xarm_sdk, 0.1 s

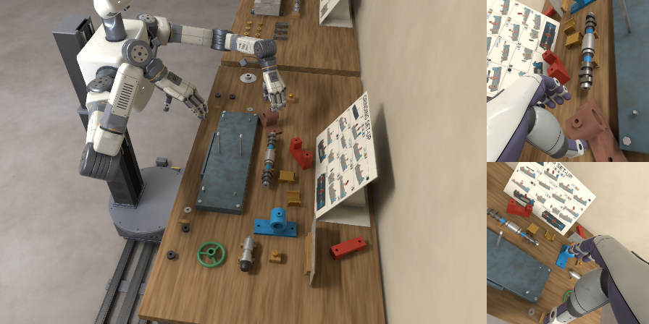R 389 -346 389, 0 0 -100, 100 0 0, 96, tips 15 -12 123, 21 106 124, 4 106 125, -13 107 122, -28 104 102. L 622 48 122, 0 0 -100, -50 87 0, 66, tips 15 -6 125, 21 -87 125, 4 -88 125, -12 -88 122, -27 -88 110. Base. Camera 691 -1220 1145, -10 67 -74, 99 14 0
right.set_servo_cartesian([389.0, -346.2, 389.1, 180.0, 0.0, 90.0])
right.set_gripper_position(850)
right.move_thumb(14.9, -12.0, 123.1)
right.move_index(21.1, 105.6, 124.2)
right.move_middle(3.9, 106.3, 125.3)
right.move_ring(-12.6, 106.7, 121.6)
right.move_little(-28.1, 104.3, 102.2)
left.set_servo_cartesian([622.2, 48.1, 122.4, 179.9, 0.2, -150.3])
left.set_gripper_position(587)
left.move_thumb(15.1, -6.1, 124.5)
left.move_index(21.0, -86.9, 125.3)
left.move_middle(4.1, -87.7, 125.4)
left.move_ring(-12.5, -87.9, 121.6)
left.move_little(-27.0, -88.0, 109.5)
base.move(0.0, 0.0, 0.0)

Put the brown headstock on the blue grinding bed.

right.set_servo_cartesian([389.1, -346.1, 389.0, 180.0, 0.0, 90.0])
left.set_servo_cartesian([623.7, 48.4, 106.9, 179.9, 0.2, -150.2])
left.move_thumb(15.3, -5.8, 124.5)
left.move_index(21.0, -87.1, 125.3)
left.move_middle(4.1, -87.5, 125.3)
left.move_ring(-12.5, -87.7, 121.6)
left.move_little(-27.6, -89.5, 109.2)
